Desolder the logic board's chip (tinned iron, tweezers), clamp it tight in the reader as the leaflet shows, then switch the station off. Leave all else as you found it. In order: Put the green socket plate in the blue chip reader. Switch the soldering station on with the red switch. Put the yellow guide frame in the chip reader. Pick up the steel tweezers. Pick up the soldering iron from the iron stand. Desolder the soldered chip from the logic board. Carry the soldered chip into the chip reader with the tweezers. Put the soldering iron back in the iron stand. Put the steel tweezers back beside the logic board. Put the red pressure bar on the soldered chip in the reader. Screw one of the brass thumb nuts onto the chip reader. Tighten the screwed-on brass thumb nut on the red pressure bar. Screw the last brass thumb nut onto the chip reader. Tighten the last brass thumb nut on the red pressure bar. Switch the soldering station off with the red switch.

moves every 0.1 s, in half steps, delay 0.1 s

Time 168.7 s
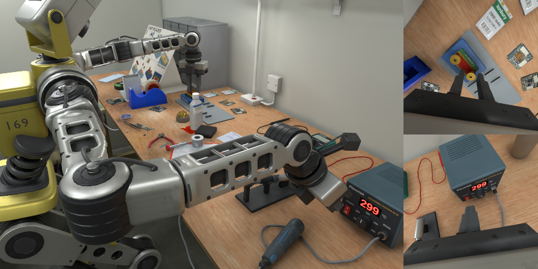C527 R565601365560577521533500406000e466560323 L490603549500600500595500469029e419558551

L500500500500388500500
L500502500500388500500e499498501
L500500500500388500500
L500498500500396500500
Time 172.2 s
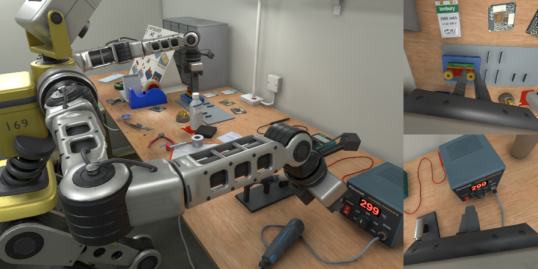C527 R565600365560577521533500406000e466560323 L490603549501600500522500403019e418560551

L500510500500594503500
L500510500500594500500
L500510500500596500500
L500510500500588500500
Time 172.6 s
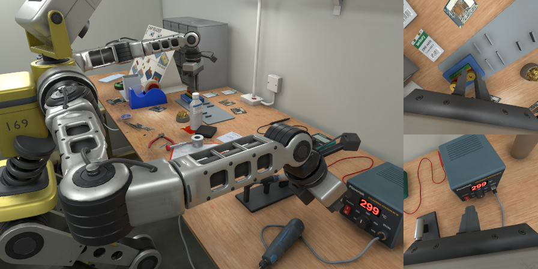C527 R565600365560577521533500406000e466560323 L490603549501600500455500411018e419560551

L500510500500572500500
L500510500500558500500
L500508500501552501500
L500510500501552501500
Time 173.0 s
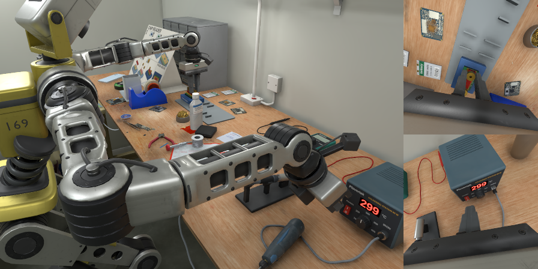C527 R565600365560577521533500406000e466560323 L490603549501600500417501444018e419560551

L500510500500552500500
L500510500500552500500
L500510500500552500500
L500510500500554500500
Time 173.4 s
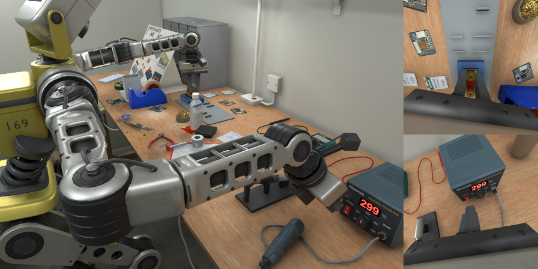C527 R565600365560577521533500406000e466560323 L490603549501600500402501479018e419561551

L499510501499554501500
L499510501501554501500
L500510500501552501500
L500510500500544500500
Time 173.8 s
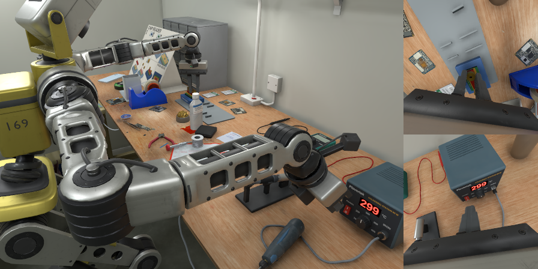C527 R565601365560577521533500406000e466560323 L490603549501600500402501518019e419561551

L500510500500526500500
hold
hold
hold
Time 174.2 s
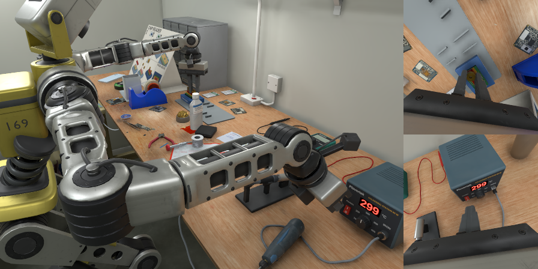C527 R565601365560577521533500406000e466560323 L490603549501600500406501533019e419561551

hold
L500500500
hold
hold
hold
L500500500500500500511
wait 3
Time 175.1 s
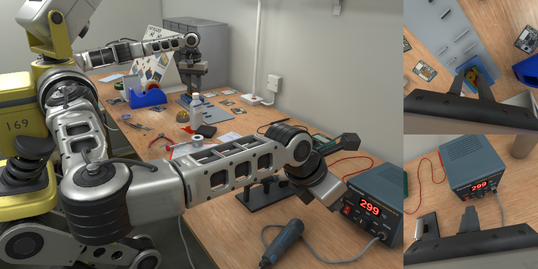C527 R565600365560577521533500406000e466560323 L490603549501600500406501533030e419561551

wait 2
R501508501 L500492500
R506518503 L496480499500500500530
R512534508 L484462491
R516544512 L470450483
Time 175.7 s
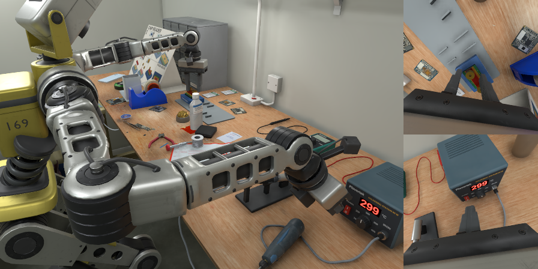C527 R566603365560577521533500406000e467560323 L489600548501600500406500533056e418560551

R519540512 L455446475e467474518
R519528509 L447452472e462468520
R513514509 L455466477e467468515
R509506505 L470480485499500501500e475472509
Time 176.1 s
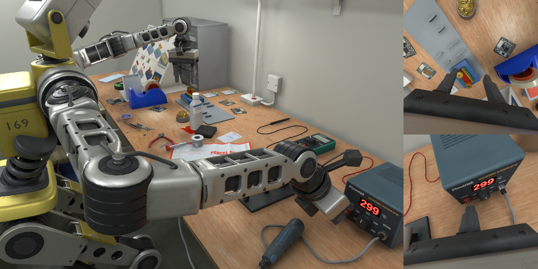C527 R570611368560577521533500406000e472559326 L480589543501600501406501533060e412555554

L486490492e489480503
L496496496
R500498500
hold
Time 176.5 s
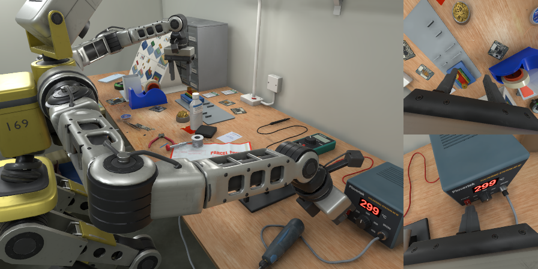C527 R571611368560577521533500406000e473559326 L477587542500600500406500533060e408551556

hold
R501500501
R504500501
R506500503
R507500504
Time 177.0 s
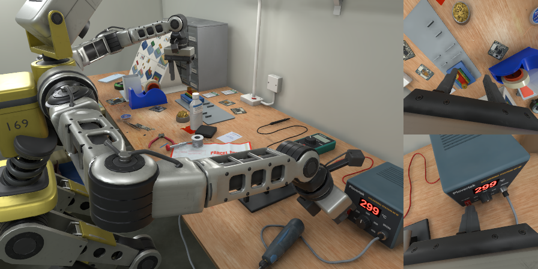C527 R571611369560577521533500406000e473559327 L477588542500600500406500533060e408551556

R507500504
R509500505500500497500
R507498507
R500500500500500500500
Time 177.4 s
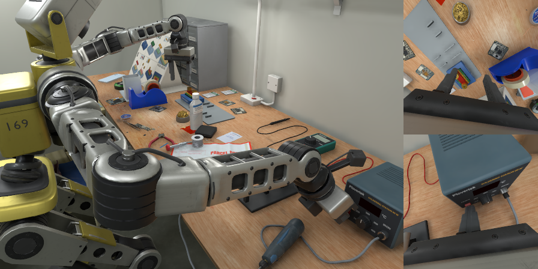C527 R572611369561577521532500405000e474559327 L477587542500600500406500533060e408551556

R499498501
hold
hold
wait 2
R494492497501500499500
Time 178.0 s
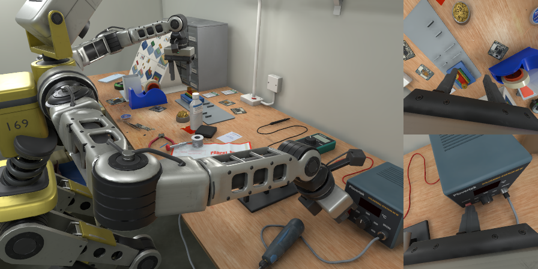C527 R572611369560577521533500405000e474559327 L477588542500600500406500533060e408551556

R484484491
R468474481
R457464476500500500540
R451456473500500500540
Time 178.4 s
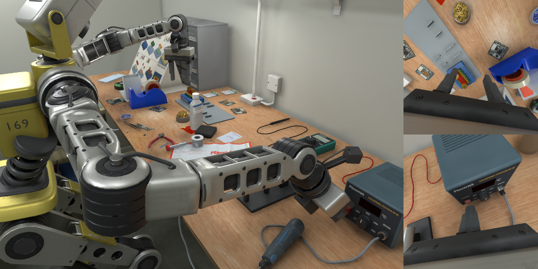C527 R568608367561577521533500405000e470559325 L477588542500600500406500533060e408551556

R451454473500500500540
R454454473500500500520
R458454477
R468464484
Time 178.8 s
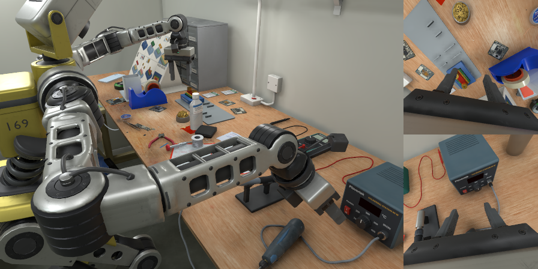C527 R558598361561576521532500405060e459561320 L477588542500600500406500533060e408551556

R480478489
R491490495
hold
hold
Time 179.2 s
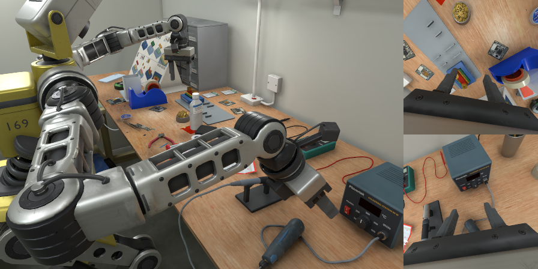C527 R553592359561576521533500405060e454562318 L477588542500600500406500533060e408551556

hold
hold
hold
hold
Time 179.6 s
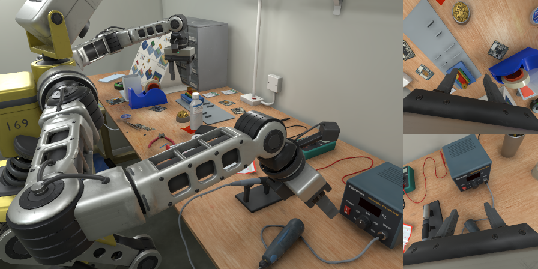C527 R553592359561576521533500405060e454562318 L477588542500600500406500533060e408551556

hold
hold
hold
hold
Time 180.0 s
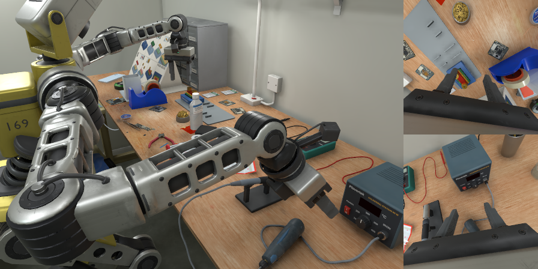C527 R553592359561576521532500405060e454562318 L477588542500600500406500533060e408551556

done
